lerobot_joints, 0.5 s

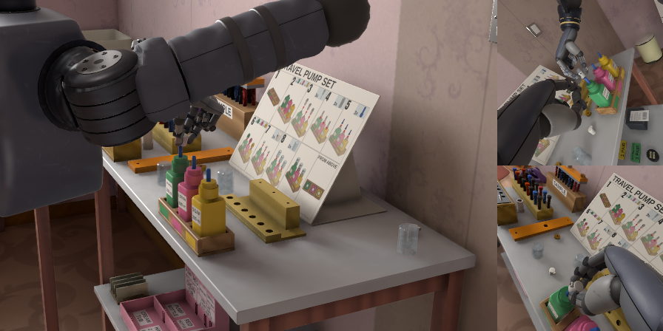R joints 110 25 -111 133 -130 58 -65, 397 43 990, -7 32 -94, 96 28 3, 10, tips 15 32 125, 24 58 125, 6 57 124, -10 43 56, -22 42 51. L joints 76 97 -85 130 139 -44 -68, 352 235 996, 11 -36 -93, -25 89 -38, 0, tips 33 -78 95, 29 -110 121, 5 -41 64, -10 -38 59, -22 -37 55. Torso joints 675. Base. Camera -430 -1013 1413, 65 68 -34, 73 -68 1
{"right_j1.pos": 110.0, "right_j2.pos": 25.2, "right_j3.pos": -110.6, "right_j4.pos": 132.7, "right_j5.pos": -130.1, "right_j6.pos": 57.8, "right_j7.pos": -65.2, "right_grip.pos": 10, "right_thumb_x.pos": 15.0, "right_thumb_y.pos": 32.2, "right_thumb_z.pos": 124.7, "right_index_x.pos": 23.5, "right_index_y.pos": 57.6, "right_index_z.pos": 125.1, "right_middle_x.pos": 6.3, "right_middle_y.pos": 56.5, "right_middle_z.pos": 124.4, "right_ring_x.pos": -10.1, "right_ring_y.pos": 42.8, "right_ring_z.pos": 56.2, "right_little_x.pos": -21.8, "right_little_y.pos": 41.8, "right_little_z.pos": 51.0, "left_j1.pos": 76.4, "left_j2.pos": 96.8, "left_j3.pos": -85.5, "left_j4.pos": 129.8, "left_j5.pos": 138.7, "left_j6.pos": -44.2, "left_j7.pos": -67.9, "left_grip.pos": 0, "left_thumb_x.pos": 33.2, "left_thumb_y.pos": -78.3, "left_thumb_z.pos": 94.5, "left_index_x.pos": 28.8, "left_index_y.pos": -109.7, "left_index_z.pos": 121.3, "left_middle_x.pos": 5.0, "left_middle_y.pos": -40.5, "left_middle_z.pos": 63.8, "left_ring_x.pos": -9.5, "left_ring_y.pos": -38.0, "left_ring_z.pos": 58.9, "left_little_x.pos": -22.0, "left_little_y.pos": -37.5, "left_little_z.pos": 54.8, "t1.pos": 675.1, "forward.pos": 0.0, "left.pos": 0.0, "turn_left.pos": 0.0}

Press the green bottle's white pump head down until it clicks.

{"right_j1.pos": 105.4, "right_j2.pos": 30.9, "right_j3.pos": -110.0, "right_j4.pos": 133.0, "right_j5.pos": -133.7, "right_j6.pos": 51.3, "right_j7.pos": -64.0, "right_grip.pos": 0, "right_thumb_x.pos": 16.1, "right_thumb_y.pos": 46.1, "right_thumb_z.pos": 120.7, "right_index_x.pos": 22.0, "right_index_y.pos": 50.3, "right_index_z.pos": 122.5, "right_middle_x.pos": 5.9, "right_middle_y.pos": 49.2, "right_middle_z.pos": 121.1, "right_ring_x.pos": -10.3, "right_ring_y.pos": 43.0, "right_ring_z.pos": 55.8, "right_little_x.pos": -21.5, "right_little_y.pos": 41.8, "right_little_z.pos": 51.1, "left_j1.pos": 76.4, "left_j2.pos": 96.8, "left_j3.pos": -85.4, "left_j4.pos": 129.8, "left_j5.pos": 138.7, "left_j6.pos": -44.2, "left_j7.pos": -67.9, "left_grip.pos": 0, "left_thumb_x.pos": 33.1, "left_thumb_y.pos": -78.5, "left_thumb_z.pos": 94.7, "left_index_x.pos": 28.9, "left_index_y.pos": -109.8, "left_index_z.pos": 121.2, "left_middle_x.pos": 5.0, "left_middle_y.pos": -40.5, "left_middle_z.pos": 63.6, "left_ring_x.pos": -9.6, "left_ring_y.pos": -37.6, "left_ring_z.pos": 59.0, "left_little_x.pos": -21.7, "left_little_y.pos": -37.7, "left_little_z.pos": 55.2, "t1.pos": 675.2, "forward.pos": -0.2, "left.pos": 0.0, "turn_left.pos": 0.0}
